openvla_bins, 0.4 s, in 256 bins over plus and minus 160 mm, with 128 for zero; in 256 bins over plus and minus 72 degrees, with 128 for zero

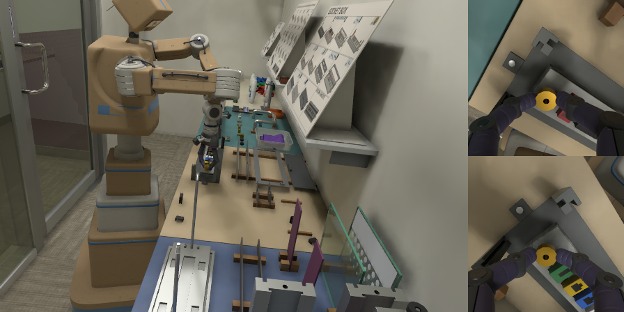R -110 40 1302, -11 91 40, -74 -35 58, 17, tips 0 -17 145, 0 16 146. L -104 -74 1562, -13 91 40, 58 40 -71, 17, tips 0 17 146, 0 -16 146. Base. Camera 627, 12 -91 -40

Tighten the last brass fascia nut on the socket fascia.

128 128 129 119 200 160 4 128 128 128 128 128 128 128 128 128 118 200 160 4 128 128 128 128 128 128 128 128 128
